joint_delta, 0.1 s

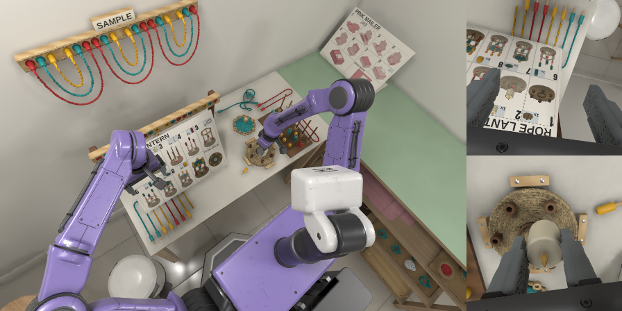R joints 149 22 -8 125 -30 -27 18, 390 -331 103, 0 0 -100, -9 100 0, 37. L joints 138 42 63 105 89 109 -161, 451 164 366, 0 0 -100, 0 100 0, 94. Torso joints 780. Base. Camera 121 182 1096, 30 -34 -89, -62 -78 9

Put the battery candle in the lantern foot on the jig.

R510518470492493493481497 L500501499500500500499500
